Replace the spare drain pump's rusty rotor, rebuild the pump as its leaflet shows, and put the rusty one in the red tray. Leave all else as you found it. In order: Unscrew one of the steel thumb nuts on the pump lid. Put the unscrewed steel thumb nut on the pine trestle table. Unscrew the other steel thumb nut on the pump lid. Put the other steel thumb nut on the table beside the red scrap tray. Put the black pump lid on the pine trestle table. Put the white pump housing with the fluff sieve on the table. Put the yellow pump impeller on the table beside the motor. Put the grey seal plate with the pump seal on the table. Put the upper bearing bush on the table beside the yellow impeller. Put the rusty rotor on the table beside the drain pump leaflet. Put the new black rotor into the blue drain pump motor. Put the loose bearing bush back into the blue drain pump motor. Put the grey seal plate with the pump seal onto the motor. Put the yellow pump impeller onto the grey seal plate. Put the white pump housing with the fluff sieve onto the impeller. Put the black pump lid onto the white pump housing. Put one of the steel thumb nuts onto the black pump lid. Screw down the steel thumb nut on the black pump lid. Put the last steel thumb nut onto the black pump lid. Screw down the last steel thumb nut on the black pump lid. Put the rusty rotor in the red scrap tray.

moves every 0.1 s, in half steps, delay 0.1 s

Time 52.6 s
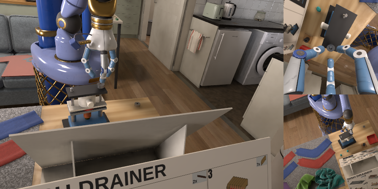C531 R477571392500600501466499594035t500474646i522512646m478513646e459480465

R500534500e524514496
R500530500
R498522499
R500510500
hold
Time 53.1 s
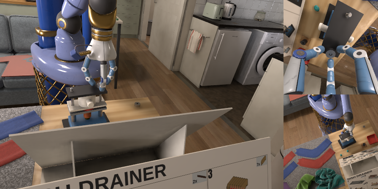C531 R477577392499600501466499594035t500474646i522512646m478513646e463482464

hold
Rt500503500i498499500m502499500
Rt500505500i496498500m504498500
hold
Rt500505500i496498500m504498500
Rt500505500i496498500m504498500
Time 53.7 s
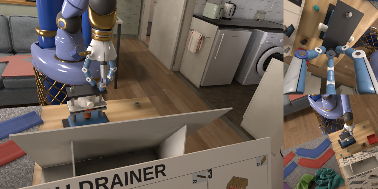C531 R477577392499600501466499594028t500478646i519511646m480511646e463482464

Rt500505500i496498500m504498500
R500500500t500499500i498499500m504498500
Ri500500499m502499500
Rt500505498i495497498m504498498
Rt500510496i490494495m508495495
Rt500508498i492495497m506496497
Rt500507497i491495496m507496496
Rt500507497i491495496m508495496
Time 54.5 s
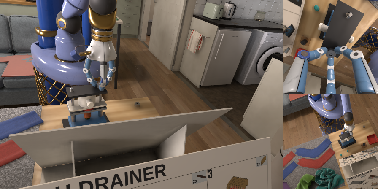C531 R477577391499600501466499594020t500482647i516509646m485509646e463482464

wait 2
R500500500500482500500t500508497i490495495m509495496
R500500500500462500500
R500500500500446500500
R500500502500434500500
R500500502502420500500i490494495m510495495
